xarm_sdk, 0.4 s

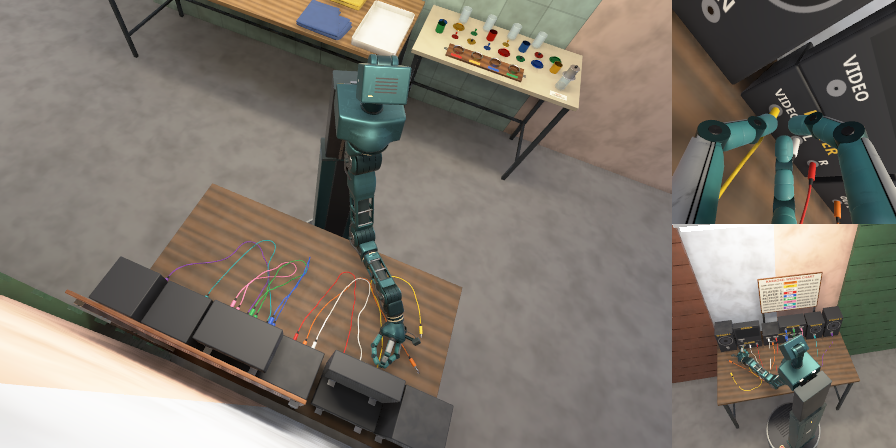R 679 79 76, 85 -42 -32, -24 -85 47, 14, tips 0 -17 151, 12 7 150, -13 8 150. Base. Camera 807 -231 1374, -46 12 -88, 6 99 11
arm.set_servo_cartesian([679.0, 79.0, 76.1, 123.9, -55.5, 35.0])
arm.set_gripper_position(81)
arm.move_thumb(0.0, -16.8, 150.9)
arm.move_index(12.3, 7.1, 149.7)
arm.move_middle(-13.1, 7.6, 150.4)
base.move(0.0, 0.0, 0.0)

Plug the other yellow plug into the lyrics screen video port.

arm.set_servo_cartesian([610.4, 140.8, 89.1, 130.4, -53.0, 35.1])
arm.set_gripper_position(116)
arm.move_thumb(0.0, -18.7, 152.1)
arm.move_index(15.6, 9.3, 152.0)
arm.move_middle(-16.3, 8.7, 152.6)
base.move(-0.1, 0.0, 0.0)
